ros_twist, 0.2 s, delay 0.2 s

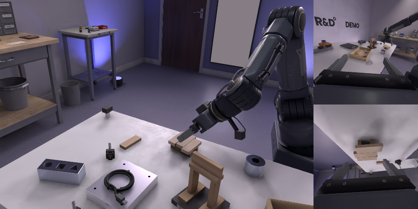R 368 -534 81, -20 -60 -77, 95 -31 0, 104. L 387 175 185, 45 -89 -7, -89 -45 0, 110. Base. Camera 1036 -404 493, -84 -32 -43, -37 93 3

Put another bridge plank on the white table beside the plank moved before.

right_twist: {linear: {x: -0.004, y: -0.006, z: -0.024}, angular: {x: 0.00, y: 0.00, z: 0.00}}
right_gripper: {position: 0.104}
left_twist: {linear: {x: 0.000, y: 0.000, z: 0.000}, angular: {x: 0.00, y: 0.00, z: 0.00}}
left_gripper: {position: 0.110}
cmd_vel: {linear: {x: 0.000, y: 0.000}, angular: {z: 0.00}}
